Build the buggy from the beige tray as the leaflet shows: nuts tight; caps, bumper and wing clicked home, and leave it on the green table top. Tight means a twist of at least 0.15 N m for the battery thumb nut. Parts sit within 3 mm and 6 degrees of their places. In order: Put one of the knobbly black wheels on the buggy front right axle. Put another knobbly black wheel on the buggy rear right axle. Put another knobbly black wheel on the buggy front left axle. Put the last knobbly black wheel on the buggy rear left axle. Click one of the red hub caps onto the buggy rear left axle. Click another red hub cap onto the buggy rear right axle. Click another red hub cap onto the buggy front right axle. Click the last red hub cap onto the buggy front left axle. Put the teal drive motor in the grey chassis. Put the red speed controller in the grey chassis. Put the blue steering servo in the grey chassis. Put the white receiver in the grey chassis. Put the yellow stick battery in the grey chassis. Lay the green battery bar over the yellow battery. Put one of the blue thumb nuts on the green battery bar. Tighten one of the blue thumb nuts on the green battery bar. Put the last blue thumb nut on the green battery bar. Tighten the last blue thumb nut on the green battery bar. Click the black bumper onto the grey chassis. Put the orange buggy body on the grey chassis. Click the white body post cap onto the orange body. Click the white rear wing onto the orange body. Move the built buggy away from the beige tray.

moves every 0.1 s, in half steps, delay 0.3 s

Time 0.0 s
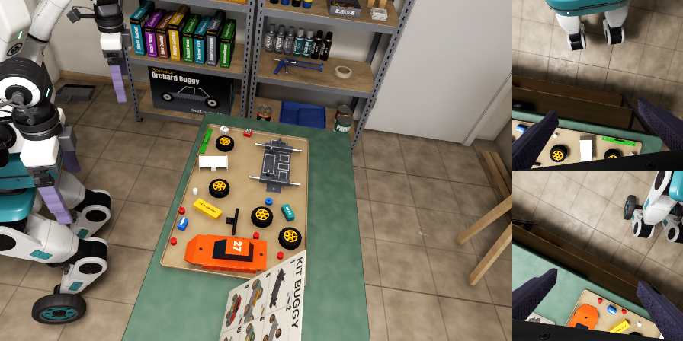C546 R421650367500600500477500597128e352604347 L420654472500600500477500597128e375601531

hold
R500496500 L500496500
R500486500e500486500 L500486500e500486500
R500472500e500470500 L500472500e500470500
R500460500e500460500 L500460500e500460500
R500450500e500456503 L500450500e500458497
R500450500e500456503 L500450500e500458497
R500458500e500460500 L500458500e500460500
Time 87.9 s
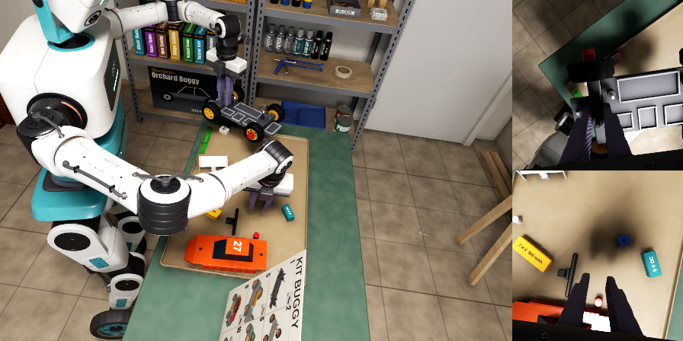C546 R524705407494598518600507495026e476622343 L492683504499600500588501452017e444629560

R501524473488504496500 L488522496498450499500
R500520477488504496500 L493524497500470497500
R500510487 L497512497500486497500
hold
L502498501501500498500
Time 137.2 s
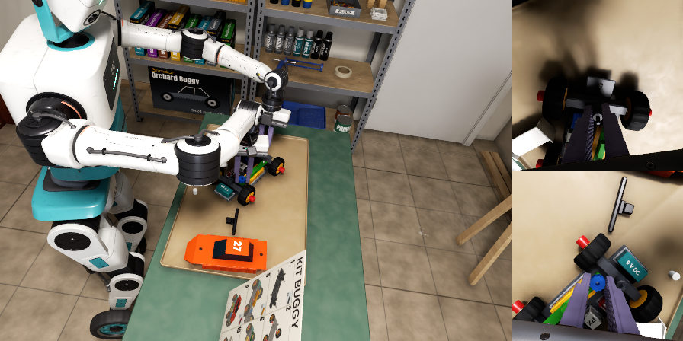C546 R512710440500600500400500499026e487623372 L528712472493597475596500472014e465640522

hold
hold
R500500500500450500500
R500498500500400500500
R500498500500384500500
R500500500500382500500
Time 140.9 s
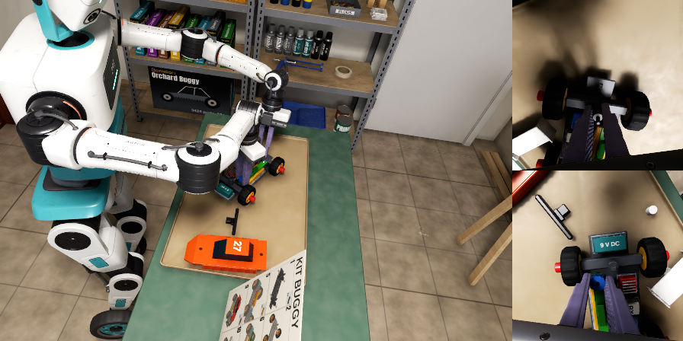C546 R512710440500600500441500581023e487627371 L528712472493597475596500473014e465640521

R500500500500616500500
R500500500500618500500
R500500500500618500500e500494500 Le502500501
R500500500500618500500
R500500500500618500500
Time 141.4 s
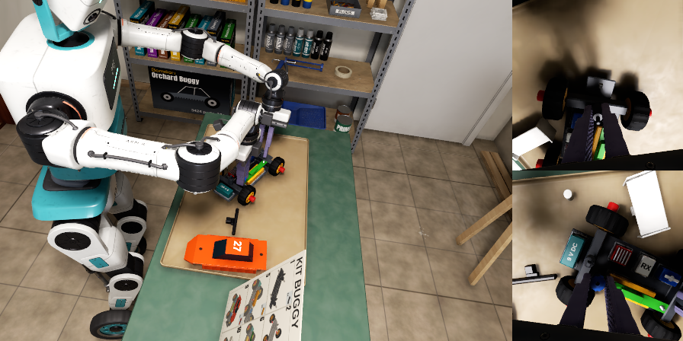C546 R512710440500600500545500589023e487627371 L528712472493597475596500473014e465640522

R500500500500618500500
R500500500500618500500
R500500500500618500500e500492503
R500500500500618500500
R500500500500618500500
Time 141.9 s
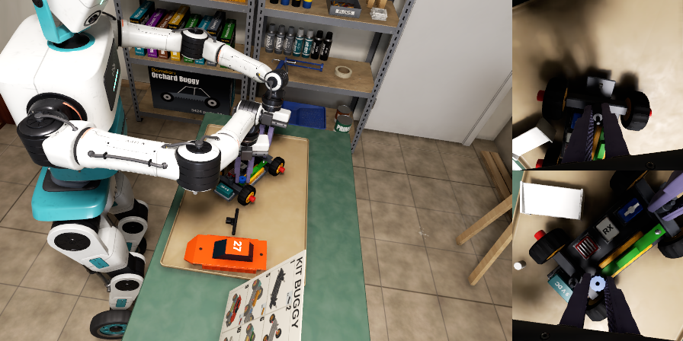C546 R512711440500600500599500487023e487626371 L528712472493597475596500473014e465640522

R500500500500618500500
R500500500498618499500
R500500500498618499500
R500500500500618500500
R500498500500618500500
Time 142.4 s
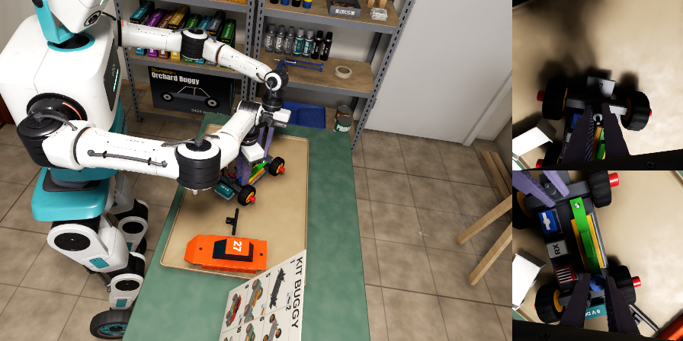C546 R512711440500600500541500409023e487625371 L528712472493597475596500473014e465640522

R500498500500618500500e500490503
R500498500500616500500
R500498500500616500500
R500498500500618500500
R500498500500610500510
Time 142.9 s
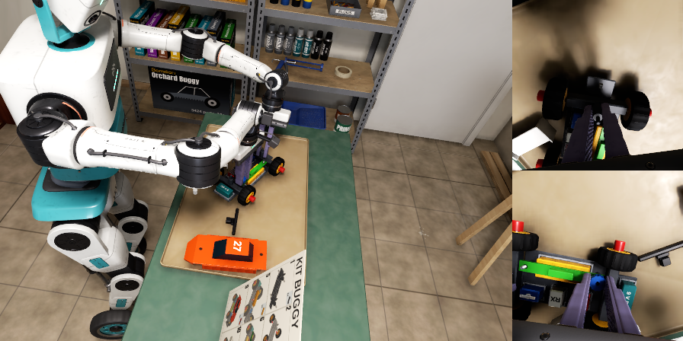C546 R512711440500600500436500423023e487624371 L528712472493597475596500473014e465640522

R500498500500568500504
R500498500500524500500
hold
hold
hold
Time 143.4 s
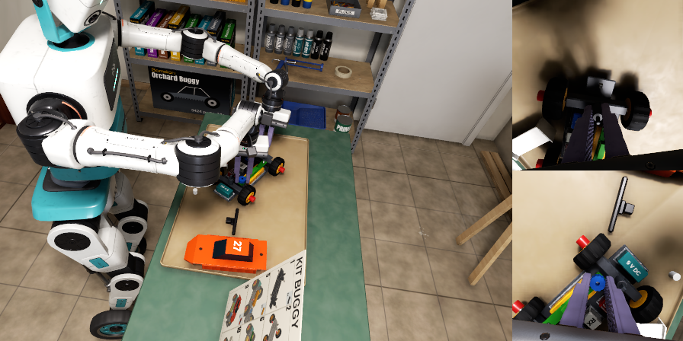C546 R512710440500600500400500499033e487623372 L528712472493597475596500473014e465640522

hold
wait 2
R500500500500450500500
R500500500500400500500
R500502500500384500500e500500500
R500502500500384500500
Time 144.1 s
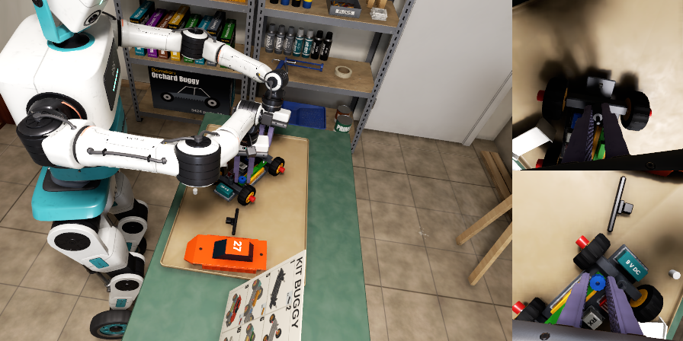C546 R512710440500600500400500499027e487623372 L528712472493597475596500473014e465640522

R500500500500382500500
R500500500500382500500
R500498500500382500500
R500498500501382498500
R500500500501382498500
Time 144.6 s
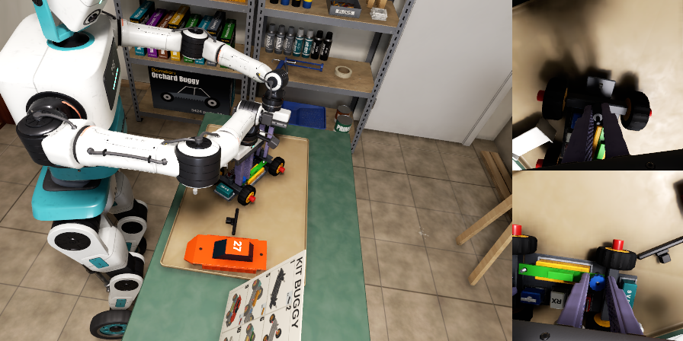C546 R512711440500600500451500413027e487624372 L528712472493597475596500473014e465640522

R500502500500382500500e500498503
R500500500500382500500
R500500500500384500500
R500500500500384500500
R500500500500382500500
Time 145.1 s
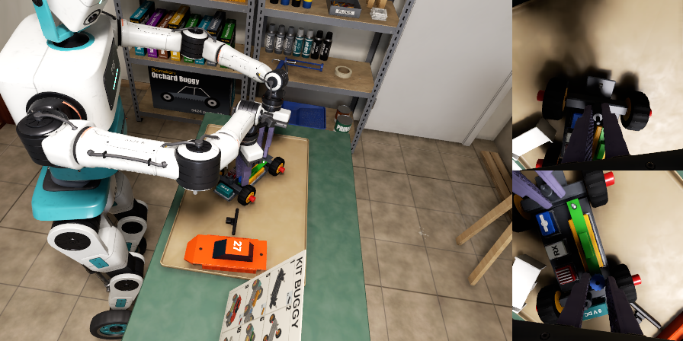C546 R512711440500600500557500418027e487625371 L528712472493597475596500473014e465640522

R500500500500382500500
R500500500500382500500
R500500500500382500500e500496503
R500500500500382500500
R500500500500382500500
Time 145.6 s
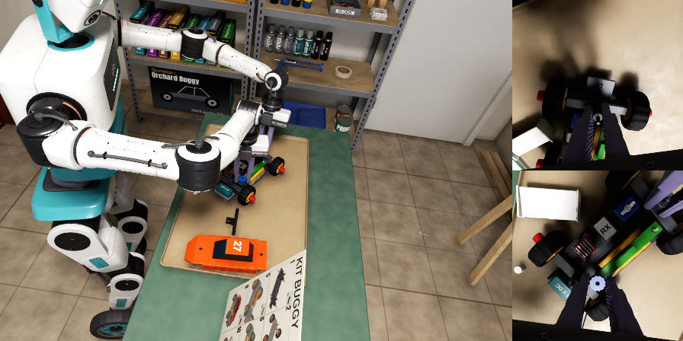C546 R512711440500600500599500516027e487626371 L528712472493597475596500473014e465640522

R498500499500382500500
R500500500500382500500
R500500500500384500500
R500500500500384500500
R500500500498390499493
